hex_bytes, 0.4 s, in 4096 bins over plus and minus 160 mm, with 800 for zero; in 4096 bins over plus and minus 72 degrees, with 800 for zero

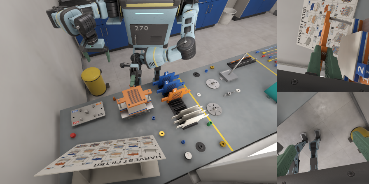R -249 487 580, 0 100 0, -100 0 5, 110. L -58 572 448, -14 6 -99, -2 100 6, 9. Base. Camera 726, -3 82 57, 100 4 0

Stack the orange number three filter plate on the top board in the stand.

8008008008008008000007F2A70825800800800FFF800800800
